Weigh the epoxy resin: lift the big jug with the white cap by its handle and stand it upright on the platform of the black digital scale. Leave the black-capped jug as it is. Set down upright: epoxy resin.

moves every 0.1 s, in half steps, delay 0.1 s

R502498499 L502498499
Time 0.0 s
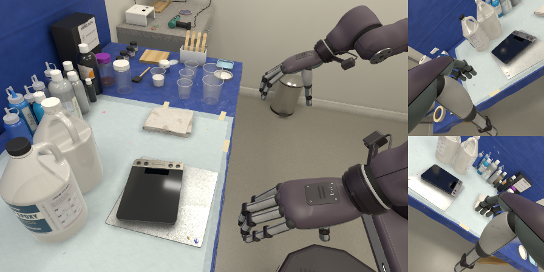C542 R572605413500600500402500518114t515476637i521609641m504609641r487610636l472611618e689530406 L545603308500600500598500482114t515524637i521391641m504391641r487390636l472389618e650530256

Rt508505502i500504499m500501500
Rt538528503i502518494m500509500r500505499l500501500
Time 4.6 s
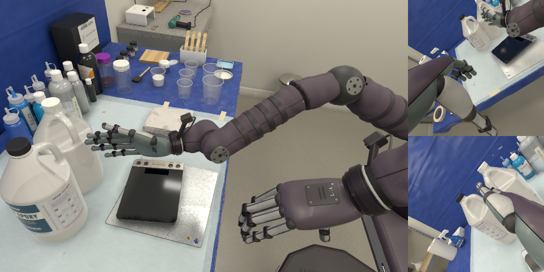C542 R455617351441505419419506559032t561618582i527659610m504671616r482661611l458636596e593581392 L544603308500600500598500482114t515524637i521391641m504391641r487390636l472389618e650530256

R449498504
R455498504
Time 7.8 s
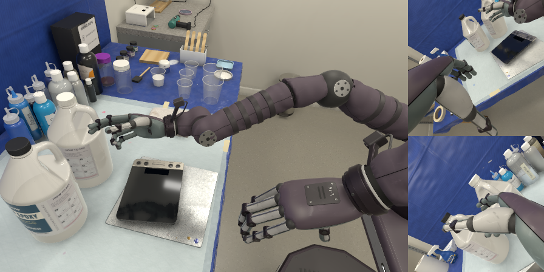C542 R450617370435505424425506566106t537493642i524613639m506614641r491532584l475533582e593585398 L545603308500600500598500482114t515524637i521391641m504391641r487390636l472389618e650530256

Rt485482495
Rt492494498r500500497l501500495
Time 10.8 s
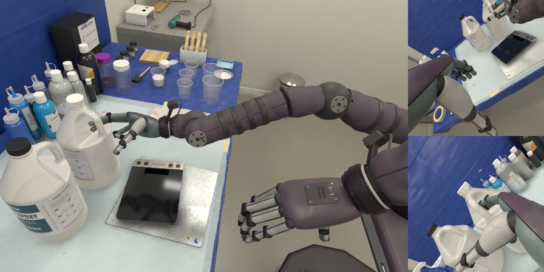C542 R445621377425507434434506575114t515475637i524611640m506609640r491532570l478531563e590589390 L544603308500600500598500482114t515524637i521391641m504391641r487390636l472389618e650530256

Ri501491503
hold
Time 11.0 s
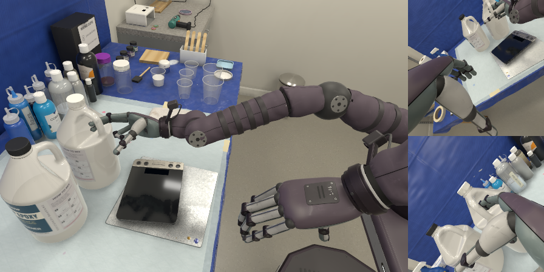C542 R445621377425507434434506575114t515475637i524610640m506609640r491532570l478531563e590589390 L544603308500600500598500482114t515524637i521391641m504391641r487390636l472389618e650530256

hold
Ri500493502
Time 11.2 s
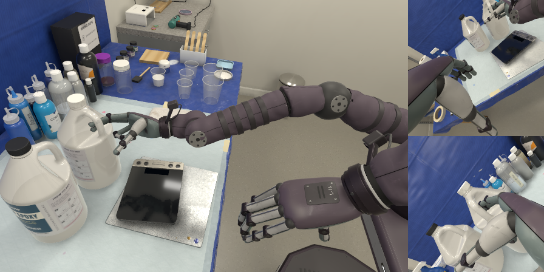C542 R445621377425507434434506575114t515475637i524608641m506609640r491532570l478531563e590589390 L544603308500600500598500482114t515524637i521391641m504391641r487390636l472389618e650530256

R502496494t500506502i500496501m500496500
R495494490499496502500t500508502i499500500m500495500
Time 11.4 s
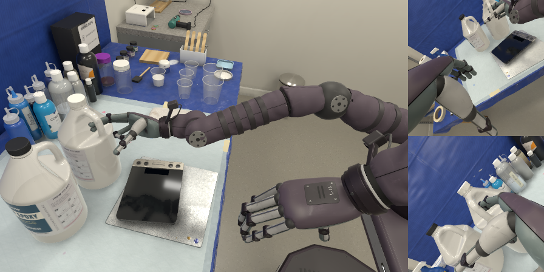C542 R445621377425507434434506575114t515477638i524608641m506608640r491532570l478531563e590589390 L544603308500600500598500482114t515524637i521391641m504391641r487390636l472389618e650530256

R485494487497496503500t500508502i500501499m500495500
R479492486493494502500t500505501m500495500
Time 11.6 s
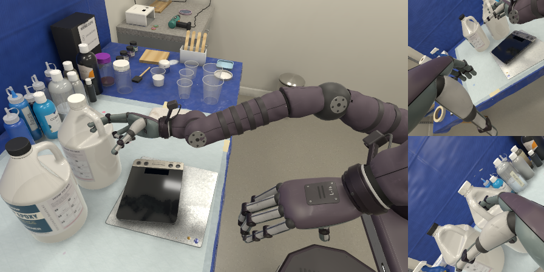C542 R444621376426506433433506574110t515482639i523610640m506604640r491532570l478531563e590591390 L544603308500600500598500482114t515524637i521391641m504391641r487390636l472389618e650530256

R476490489m500495500 L502500499
R480480496494496500500m500495500
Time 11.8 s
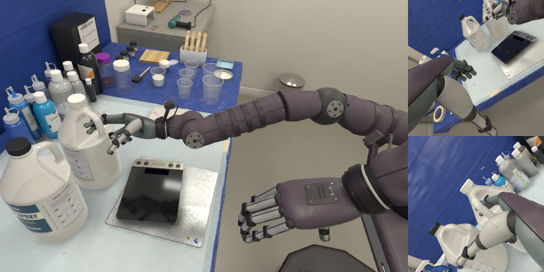C542 R441620375427504431432507573106t515485640i524610640m506601640r491532570l478531563e589595389 L544603308500600500598500482114t515524637i521391641m504391641r487390636l472389618e650530256

R483468501t500501500m500495500
R484458506m500495500
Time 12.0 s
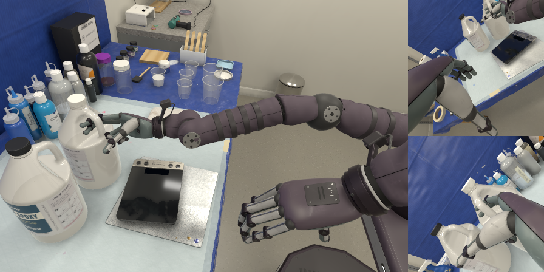C542 R440619375428503431431509572104t515485640i523610640m506598640r491532570l478531563e588598388 L544603308500600500598500482114t515524637i521391641m504391641r487390636l472389618e650530256

R481452507t500497500m501495500
R485442515t500495500m501495500
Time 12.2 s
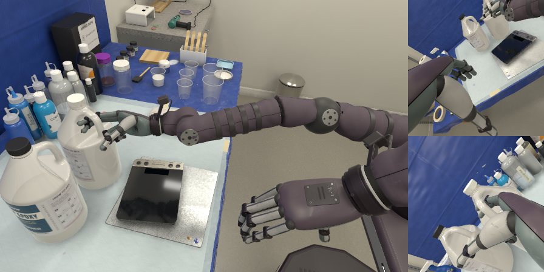C542 R438616375428503430431511572102t515485640i520611640m506594640r491532570l478531563e587601386 L544603308500600500598500482114t515524637i521391641m504391641r487390636l472389618e650530256

R493432519i504499501m500495500
R505418524m500495500
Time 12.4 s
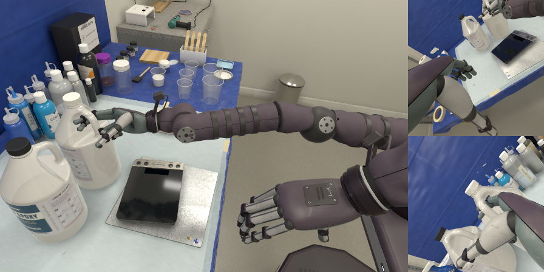C542 R436615375429503430431512571105t515482640i517612639m506592640r491532570l478531563e587604385 L544603308500600500598500482114t515524637i521391641m504391641r487390636l472389618e650530256

R514402525m501495501
R519398522m501495500
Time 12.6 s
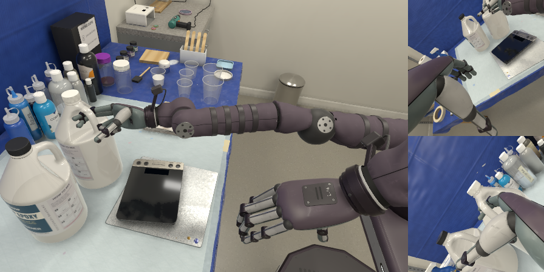C542 R436611377429503430431515571106t515481639i514615638m505589640r491532569l478531563e587606384 L544603308500600500598500482114t515524637i521391641m504391641r487390636l472389618e651530256

R520408518m502495500 L506496500
R516438511m502495500
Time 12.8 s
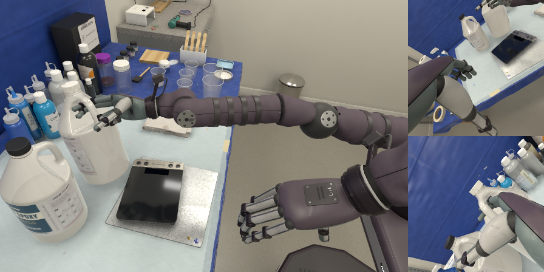C542 R437602379428501430431516571106t515481639i513616638m504586640r491531568l478531563e588600386 L545603308500600500598500482114t515524637i521391641m504391641r487390636l472389618e651530256

Rm502495500
Rm502495500
